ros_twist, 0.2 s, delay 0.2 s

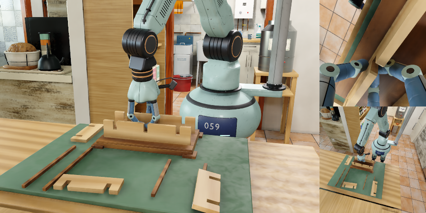R 362 -199 50, -19 1 -98, 98 -1 -19, 8, tips 0 -16 144, 8 6 142, -8 7 142. Base. Camera 1211 52 358, -93 -23 -27, -24 97 0

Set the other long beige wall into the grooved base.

twist: {linear: {x: -0.003, y: -0.001, z: 0.000}, angular: {x: -0.01, y: -0.16, z: 0.00}}
gripper: {position: 0.007}
thumb: {thumb_x: 0.000, thumb_y: -0.026, thumb_z: 0.011}
index: {index_x: 0.007, index_y: 0.012, index_z: 0.006}
middle: {middle_x: -0.007, middle_y: 0.011, middle_z: 0.003}
cmd_vel: {linear: {x: 0.000, y: 0.000}, angular: {z: 0.00}}
